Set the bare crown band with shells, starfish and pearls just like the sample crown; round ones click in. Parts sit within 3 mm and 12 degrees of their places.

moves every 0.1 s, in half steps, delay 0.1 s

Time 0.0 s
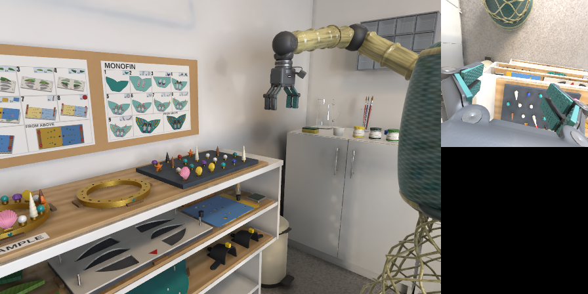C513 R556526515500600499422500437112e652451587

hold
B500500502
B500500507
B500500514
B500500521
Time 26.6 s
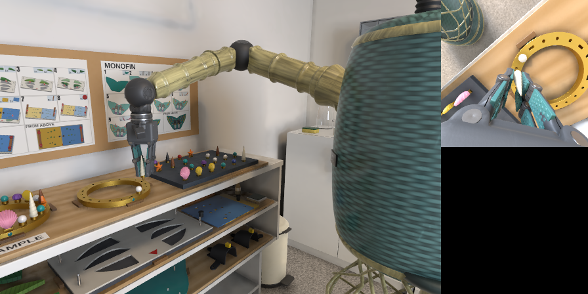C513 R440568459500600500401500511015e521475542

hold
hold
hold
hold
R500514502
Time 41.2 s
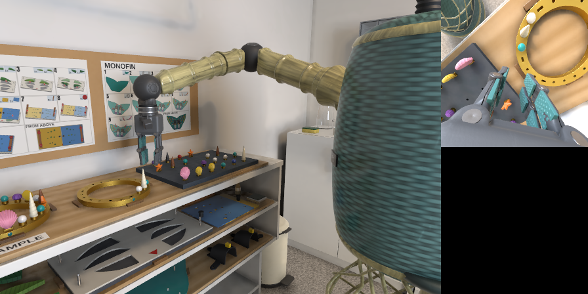C513 R441563484500600500402500522033e537476555

R513498585500560498500
R512502577500554498500
R509512557502542500500
R507518537502526500500
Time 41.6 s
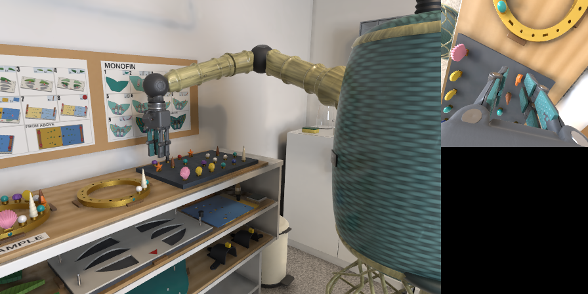C513 R444562501500600499419501558033e545477561

R503518516502512500500
R500516504500504500500
R500510498
R500504498
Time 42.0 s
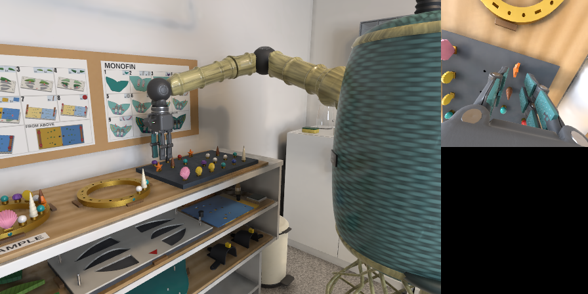C513 R444567506500600500427500568033e547478562

hold
hold
R500514498
R502528496
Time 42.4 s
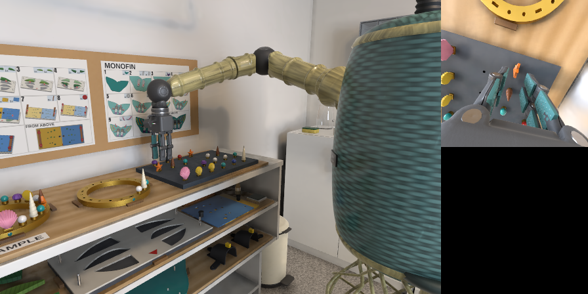C513 R444568506500600500427500568033e547479562

R502532496
R502528496
R502524498
R500518500
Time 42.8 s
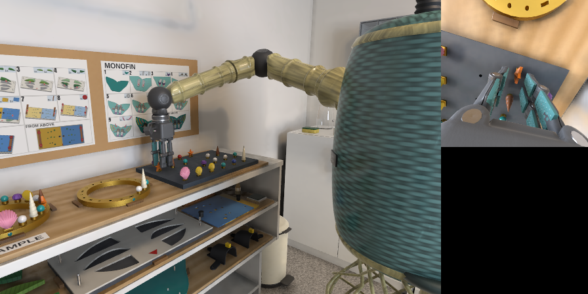C513 R445575505500600500427500568033e545481562

R500512500
R500506498
R500502498
hold
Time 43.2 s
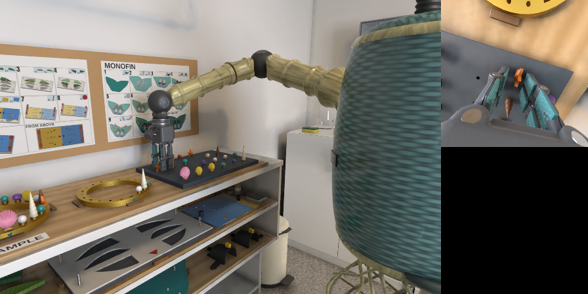C513 R445577505500600500427500568033e545482562

hold
R500500500500500500466
hold
hold
hold
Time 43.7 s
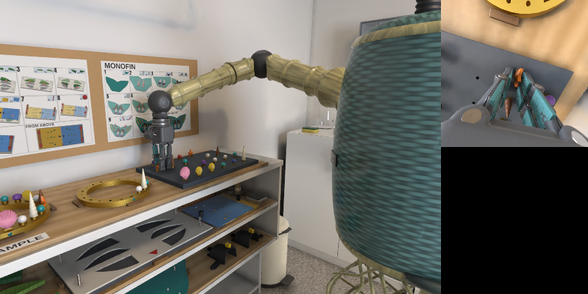C513 R445577505500600500427500568009e545482562

hold
hold
hold
hold
R500476498
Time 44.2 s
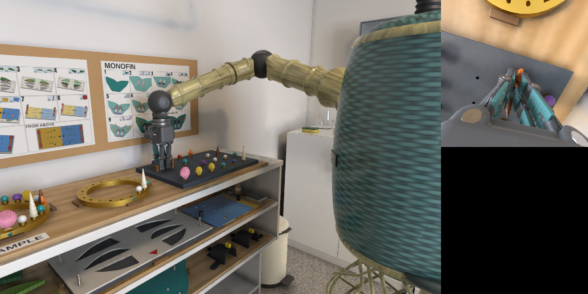C513 R445577505500600500427500568009e545482562

R500452494502494500500
R494440473502472500500
R486444453500448500500
R481460440500432498500e468492477
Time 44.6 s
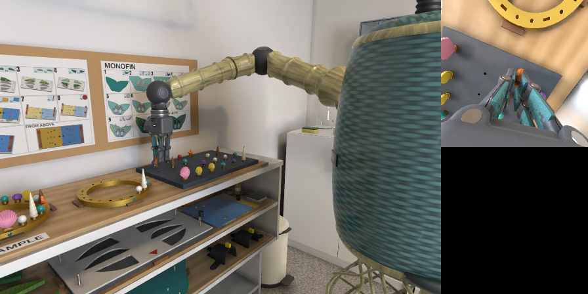C513 R443565500500600500414500551009e544477560

R479476436500426500500
R481488434500424500500
R481494434500424500500
R481498436500428500500
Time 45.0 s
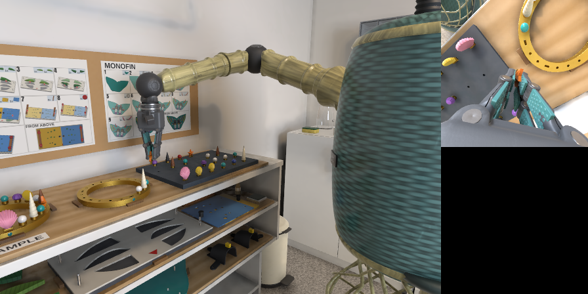C513 R439562486500600500400500495009e535477554

R481502440500432500500
R484510451500442500500
R489516461500456502500
R496520478500476502500
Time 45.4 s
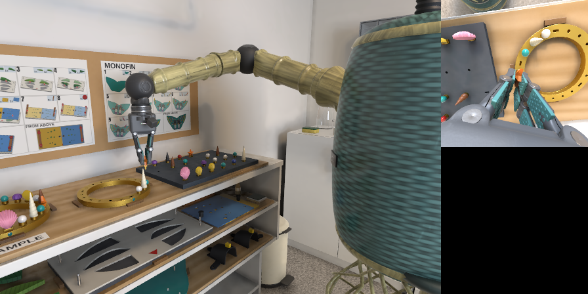C513 R436563476500600500410501456009e528478549

R499520492500492500500
R498512498
R500506498
R502502500
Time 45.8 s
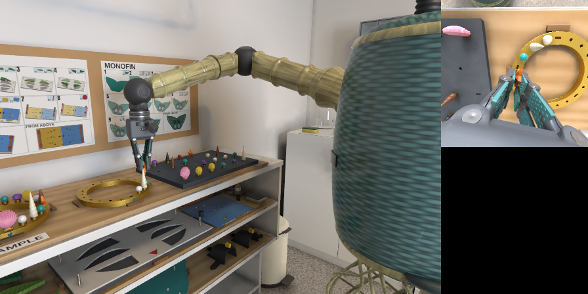C513 R435567474500600500414500450009e526479548

hold
hold
hold
R500512498
R502524498
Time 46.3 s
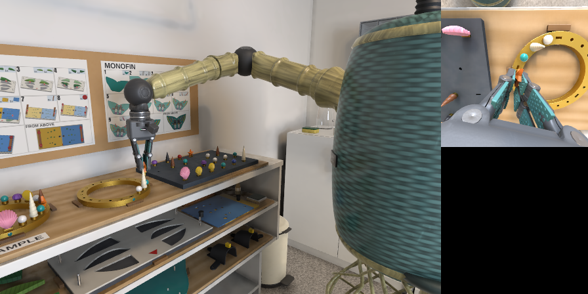C513 R435567474500600500413500450009e525480548

R502528498
R502524498
R500520498
R500516498
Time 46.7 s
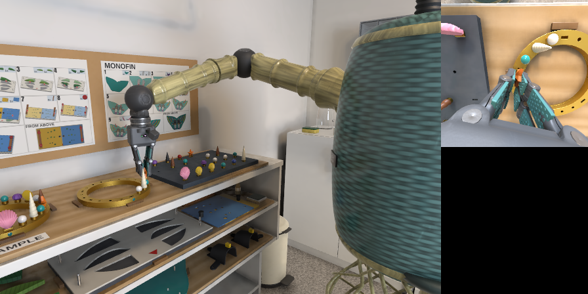C513 R436573474500600500413500450009e524482548

R500510498
hold
R500504500
hold
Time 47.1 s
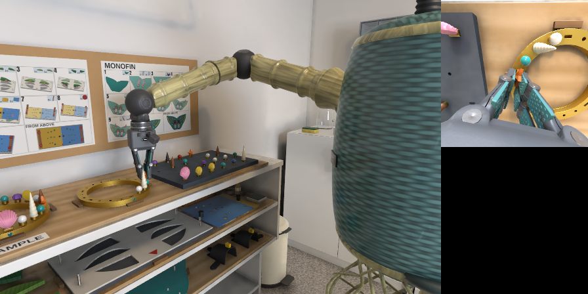C513 R435575473500600500413500450009e524483548

hold
hold
R502502498
R502506498
R500508500
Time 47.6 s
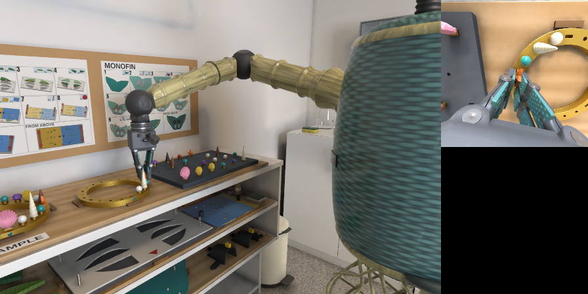C513 R436576473500600500413500450009e524483548

R500506500
hold
hold
R500500500500500500524
hold
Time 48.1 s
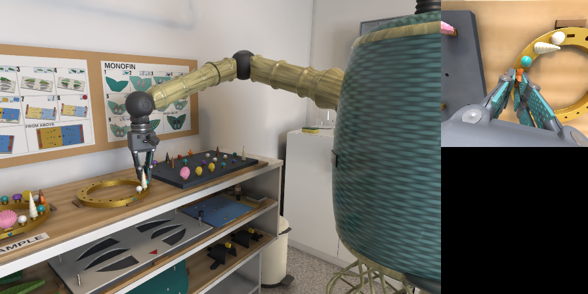C513 R435577473500600500413500450009e524483548

hold
R500500498
hold
hold
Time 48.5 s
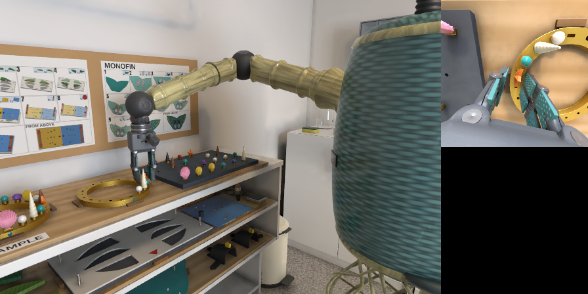C513 R435577473500600500413500450033e524484548

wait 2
R502476500
R504452506e515488509
R510436529500496500500
R520434556500492500500
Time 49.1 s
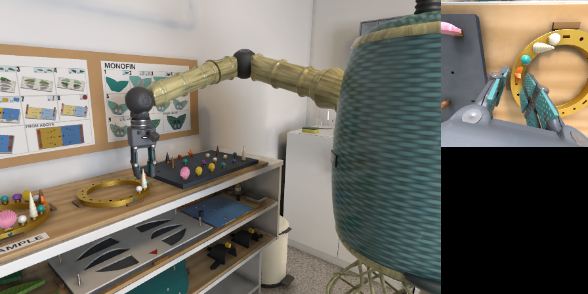C513 R436570475500600500414500449033e528481550

R528446578500492500500
R531466589500490500500
R532482597500488500500
R532490599500490500500
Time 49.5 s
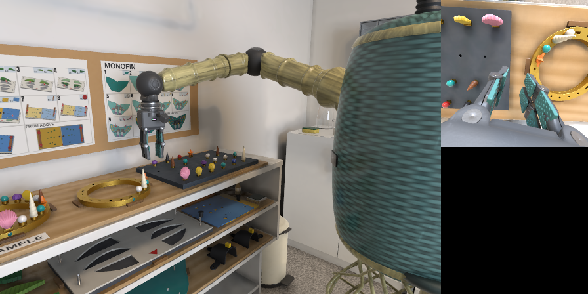C513 R442560493499600500418499443033e543480561

R532500597500490498500
R531510589502490498500
R522522570502492500500
R514530547
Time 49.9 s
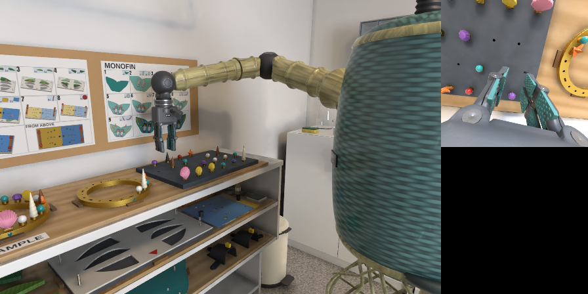C513 R448560511500600500422500438033e554483567

R508528523500498498500
R502522506
R500512498502500500500
R500506498
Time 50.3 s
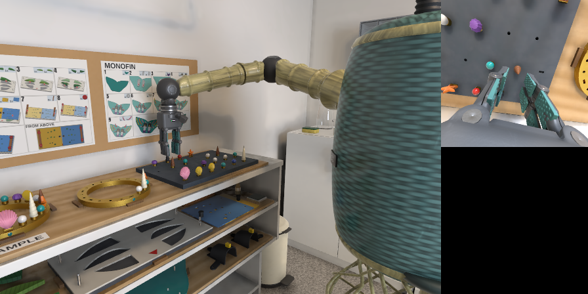C513 R450566518500600499423500436033e558487570

hold
hold
hold
R498514496
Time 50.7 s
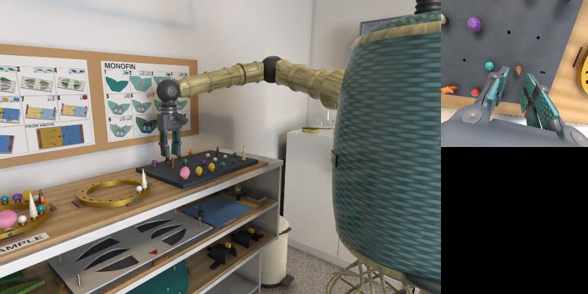C513 R450567518500600500423500436033e557487570

R496530494
R496534498e494516502
R498530500e498518504
R502524500
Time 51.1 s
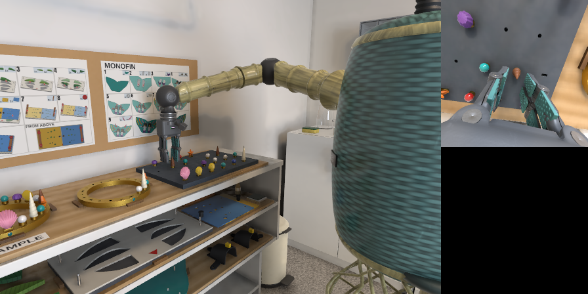C513 R450574518500600500423500436033e556490570

R500518498
R500512498
R500508498
hold
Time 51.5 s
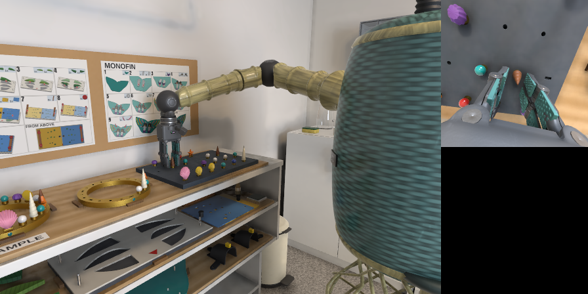C513 R450577518500600500423500436033e555491570

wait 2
R500498500500500500466
hold
R500500498
hold
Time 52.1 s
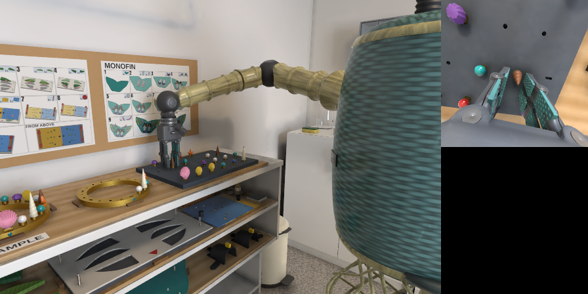C513 R450577518500600500423500436022e555491570

hold
hold
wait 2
R500478498
R498458494
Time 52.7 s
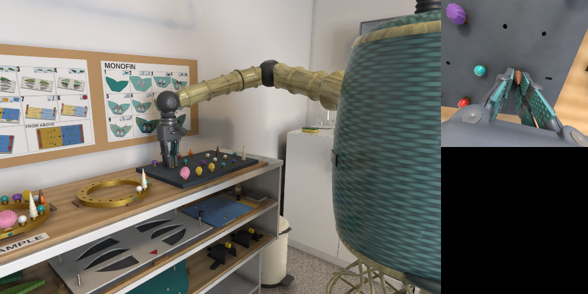C513 R450576518500600500423500436015e555490570

R486446471500496500500
R472444446500494500500
R462460427500492498500
R457476416500492500500
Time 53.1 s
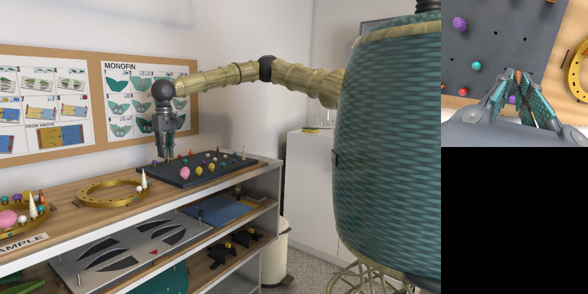C513 R446566510500600500425500434015e552486567

R455488412500492500500
R455494412500490500500
R457500416500490502500e435498455
R460504423500492502500
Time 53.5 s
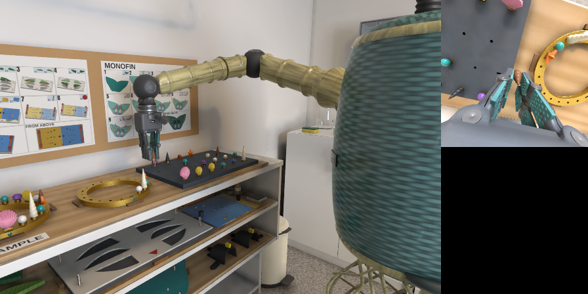C513 R434564488500600500431500428015e533482554

R469510439500494502500
R478518454500496500500
R490520475
R496516494
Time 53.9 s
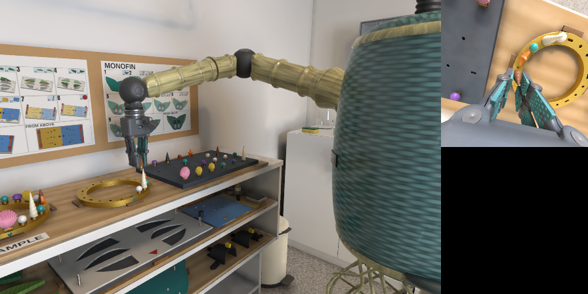C513 R429567478501600501433501426015e524482548

R500510500
R502506500
hold
hold
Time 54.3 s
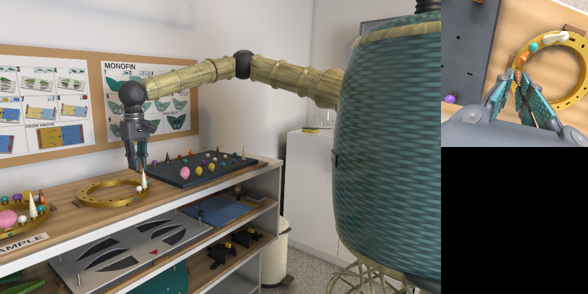C513 R429569478500600500433500426015e524483548

hold
R500500500
hold
R500500502
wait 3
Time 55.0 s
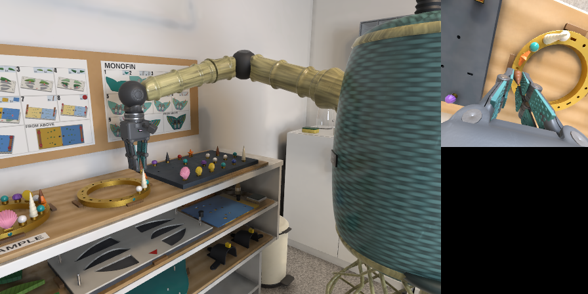C513 R429569479500600500433500426015e524483548

R502514498
R502528498
R500532498
R498526498
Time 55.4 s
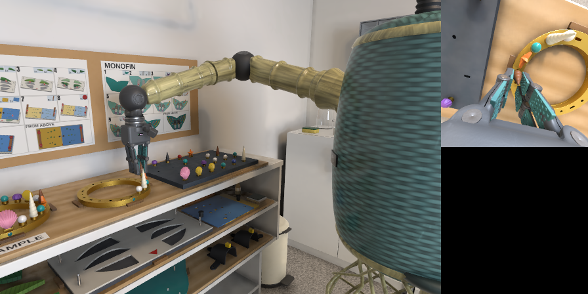C513 R429574478501600500433501426015e523485548

R500516498
R500508500500500502500
R500506500
hold
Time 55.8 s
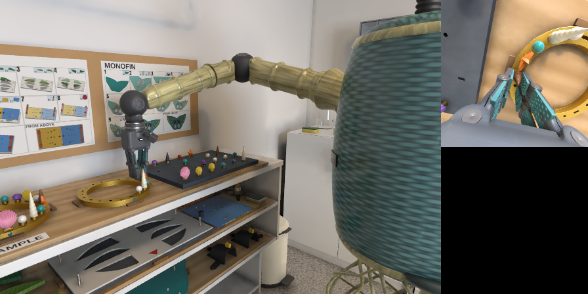C513 R429576478500600500433500426015e523486548

hold
hold
R500508500
R500516500
R500516500
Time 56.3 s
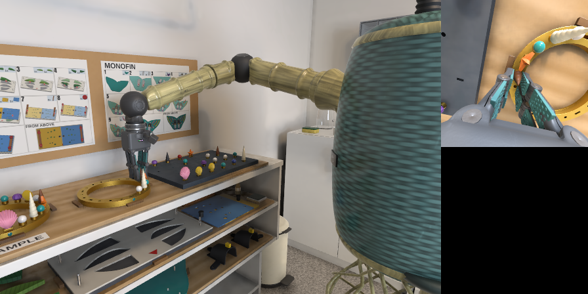C513 R429577478500600500433500426015e523486548

R500518500
hold
hold
R500510500
R502502500
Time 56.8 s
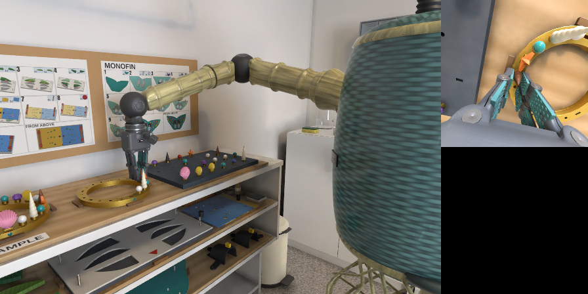C513 R429578478500600500433500426015e523487548

R500498500
R500494500
hold
hold
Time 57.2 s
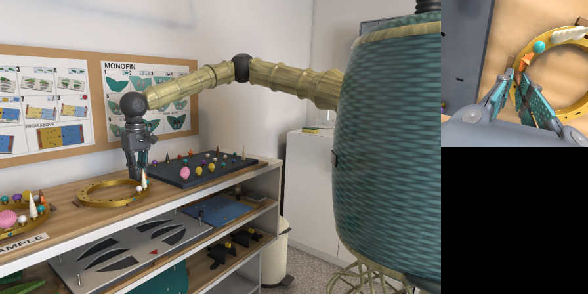C513 R429577478500600500433500426015e523486548

R502496500
hold
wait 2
R500502500
R500506500
